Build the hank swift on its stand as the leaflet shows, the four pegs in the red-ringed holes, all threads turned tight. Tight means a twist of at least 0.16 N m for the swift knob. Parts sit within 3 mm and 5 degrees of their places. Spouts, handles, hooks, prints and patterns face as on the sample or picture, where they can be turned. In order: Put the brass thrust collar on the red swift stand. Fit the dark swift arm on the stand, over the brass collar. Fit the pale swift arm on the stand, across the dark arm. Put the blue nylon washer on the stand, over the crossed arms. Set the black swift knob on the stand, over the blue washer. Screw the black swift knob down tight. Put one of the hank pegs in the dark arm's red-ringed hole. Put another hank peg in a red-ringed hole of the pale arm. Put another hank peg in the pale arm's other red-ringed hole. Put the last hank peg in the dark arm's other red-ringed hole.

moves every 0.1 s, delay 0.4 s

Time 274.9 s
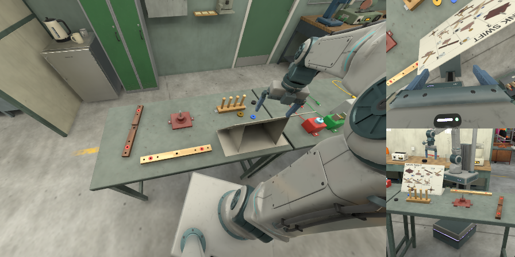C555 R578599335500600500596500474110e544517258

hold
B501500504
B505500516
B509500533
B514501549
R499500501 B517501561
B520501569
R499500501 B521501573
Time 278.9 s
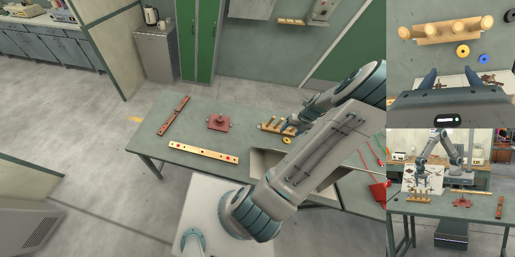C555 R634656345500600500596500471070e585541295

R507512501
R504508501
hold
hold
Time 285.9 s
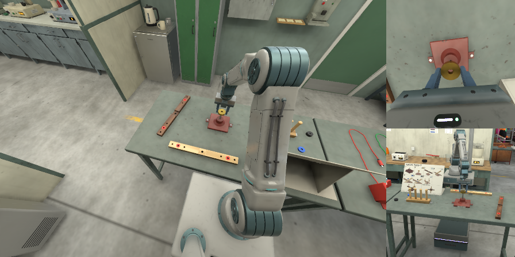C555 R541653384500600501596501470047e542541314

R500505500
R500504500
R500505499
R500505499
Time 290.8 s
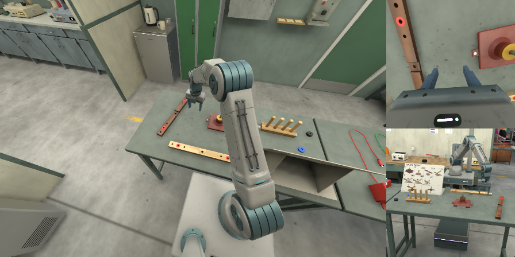C555 R496656396499600500593501462062e521553322

R460513510
R470511508
R480511506501501501500
R488510504
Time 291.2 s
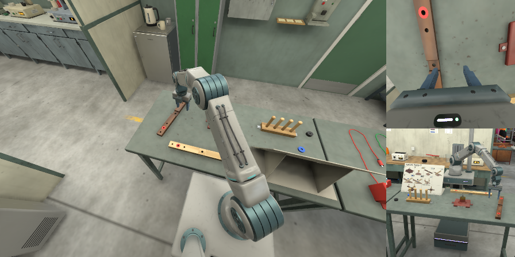C555 R476661402500600499591500459062e509566327

R494508502500501500500
R498505501
hold
hold
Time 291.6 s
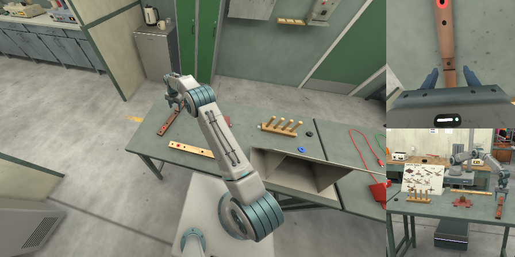C555 R464666405499600500590501457062e502579330

hold
hold
R501506499
R500512499
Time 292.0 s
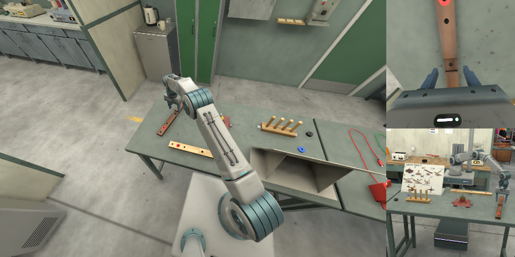C555 R463668405500600499590500456062e500582331

R500518499
R500519499
R500518499
R500514500
R500510500
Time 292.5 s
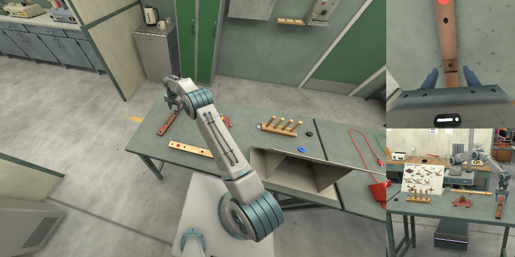C555 R463670405500600500590500456062e500583331

R501507500
hold
hold
hold
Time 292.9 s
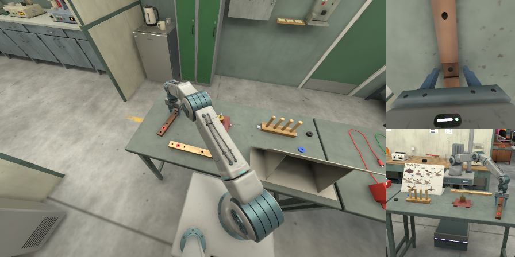C555 R463678405500600499590500456062e499587332

hold
hold
R500500500500499500460
R500500500500499500460
R500500500500500500460
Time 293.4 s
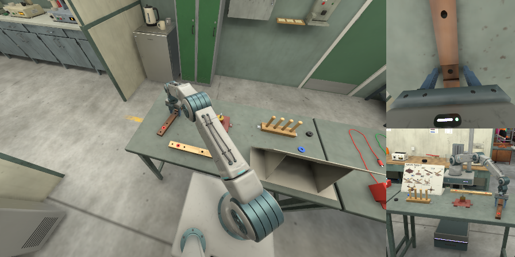C555 R463679405500600500590500456062e499588332

R500500500500500500490
R500500500500500500490
R500500500500500500490
hold
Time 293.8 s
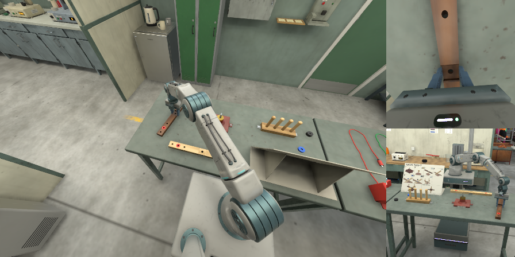C555 R463679405500600500590500457039e499588332

hold
R500498500
R500494500
R502489499500502500500
R505485498500505500500
R511482497500508500500
R519479496500511500500
R528477493500515500500
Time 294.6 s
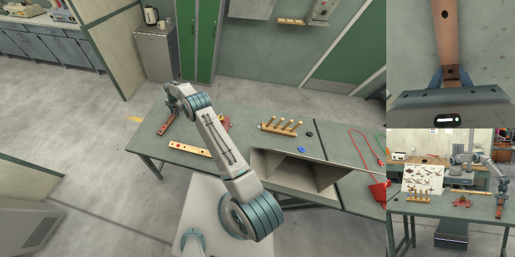C555 R463678405500600500590500457040e500587332

R533477490500517500500
R536478490500518500500
R538479490500518500500
R539480490500518500500
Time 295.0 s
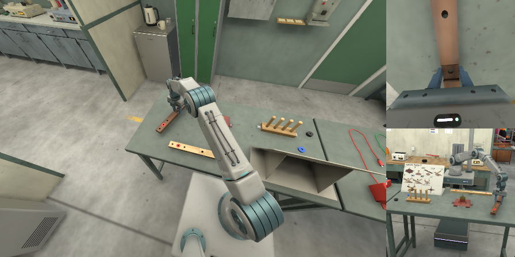C555 R469671403500600500583500445040e502579330

R539480490500518500500
R539481489499518500500
R539482490499518500500
R538482490500518500500
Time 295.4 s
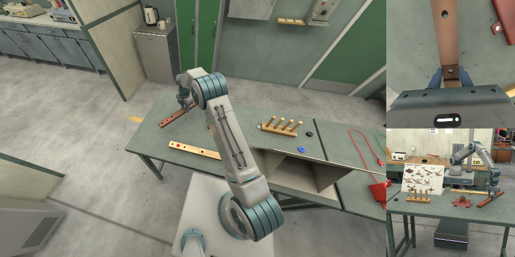C555 R484662399499600500566501425040e508565326

R539482490500518499500
R539482489500518499500
R539483489499518500500
R540483490499518500500
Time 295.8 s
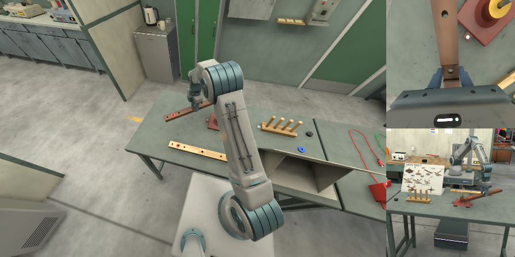C555 R500655395499600500544501410040e515554321

R540485490500518500500
R541488489500518500500
R541493488500518500500
R538500490500517500500
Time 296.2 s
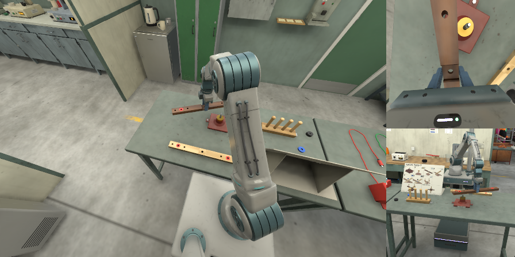C555 R517647391499600500518500402040e521546315

R531509492500514500500
R520514495500511500500
R511515497500509499500
R505512499500506499500
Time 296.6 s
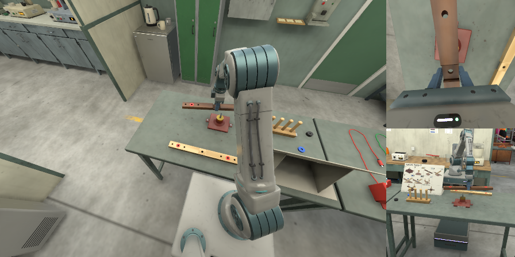C555 R534644386499600500492500400040e527540311

R501509499500503500500
R500505500500502500500
hold
hold
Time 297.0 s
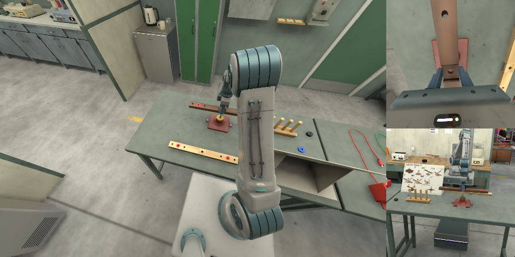C555 R541649384499600500476500403040e529541312

hold
hold
hold
R500501500
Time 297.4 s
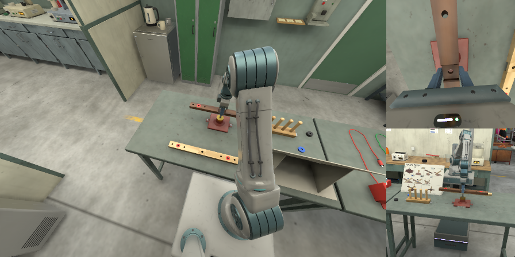C555 R542651384499600500473500404040e529542314

R500502500
R500504500
R500505499
R500505499
R500505500
R500505500
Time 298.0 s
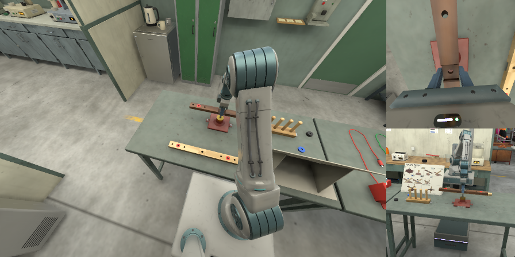C555 R541652384499600500473500404040e529542314

R500505500
R500504500
R500504500
R501504500
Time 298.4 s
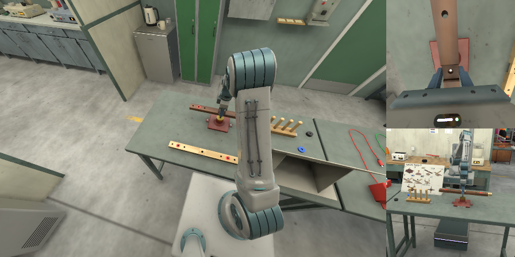C555 R541655384499600500473500404040e528543315

R501505499
R500505499
R500505500
R500505500
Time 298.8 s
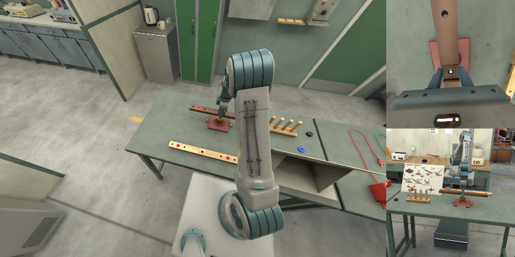C555 R541657384499600500473500404040e528544316

R500505500
R500504499
R500504500
R500505500
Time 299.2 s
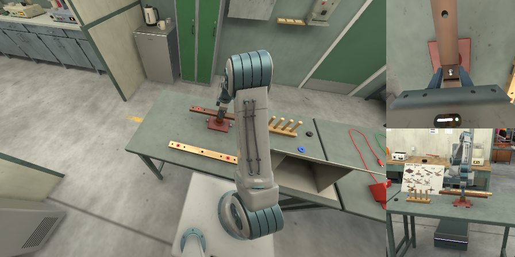C555 R542659384499600500473500404040e528545317

R500505500
R500504500
R500504500
R500505500
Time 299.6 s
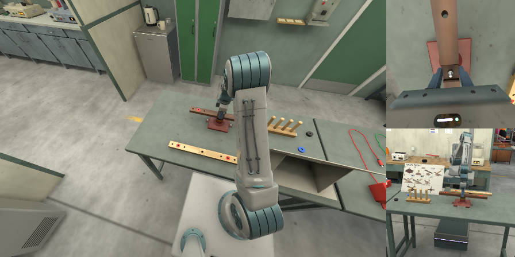C555 R541661384499600500474500404040e528546318

R500504499500500501500
hold
hold
R500499500
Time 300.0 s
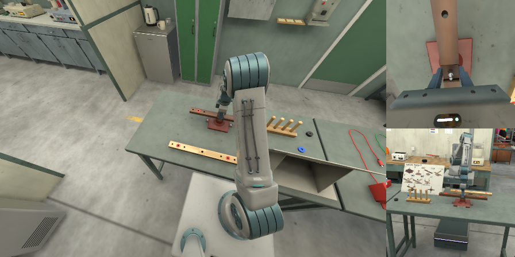C555 R541664384499600500474500404040e528547319

hold
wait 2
R500500500500500500522
R500501500
hold
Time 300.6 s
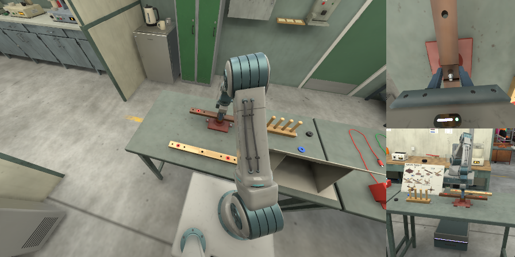C555 R541664384499600500474500404040e529548319

R500501499
hold
hold
hold
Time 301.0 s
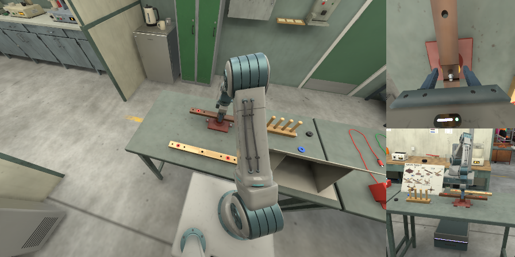C555 R541664384499600500473500404062e529548319

hold
R500499500
R500495500
R500489500
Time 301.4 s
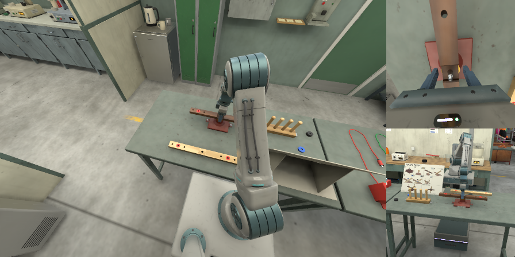C555 R541664384499600500473500404062e529548319

R500479499500500499500
R499469497500500498500
R494462490499500497500
R488461482499500497500
R482470472499500497500
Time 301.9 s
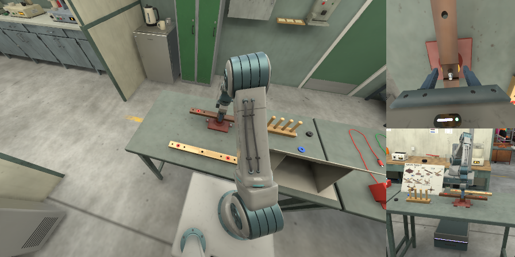C555 R541662384499600500474500404062e529547318

R478483463499500497500
R477498458499500497500
R477508457499500497500
R479515457498500497500
